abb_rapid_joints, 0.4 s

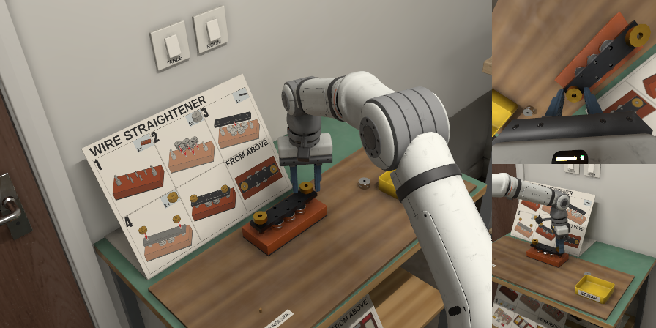R joints 44 47 67 0 65 18, 548 -465 85, 1 0 -100, 88 47 0, 37. Torso joints 436. Camera 147 405 825, 44 -69 -57, -88 -47 -10
MoveAbsJ [43.7,47.5,67.2,0.2,64.9,18.4], vmax, fine, tool0;
g_MoveTo 37.3;
Set_torso [435.7];

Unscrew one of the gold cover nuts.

MoveAbsJ [43.7,47.3,67.6,0.2,64.6,68.5], vmax, fine, tool0;
